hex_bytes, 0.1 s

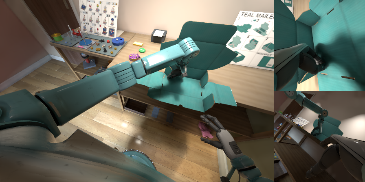R 330 475 114, -23 73 65, -6 -67 74, 96, tips 15 -12 123, 21 106 124, 4 106 125. L 213 412 408, -42 89 20, -87 -33 -36, 0, tips 12 -34 124, 20 -47 124, 5 -47 122. Base. Camera 1230, 0 81 59, 100 0 0

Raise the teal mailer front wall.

8548288B47917C381E000800800800800800800800800800800800800800800800FE9800800800800800800800800800800800800
